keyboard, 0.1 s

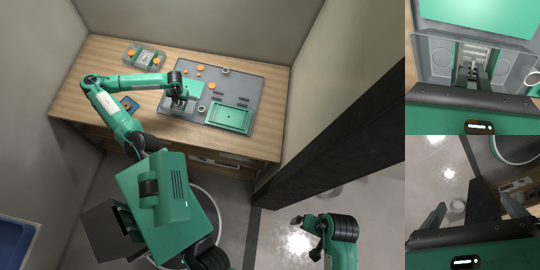R 363 922 25, 0 100 0, -90 0 44, 110. L -145 1173 690, 0 100 0, 96 0 -28, 16. Base. Camera 2014, -1 92 39, 100 1 0

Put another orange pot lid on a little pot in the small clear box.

L> d7 r13 w5 e1
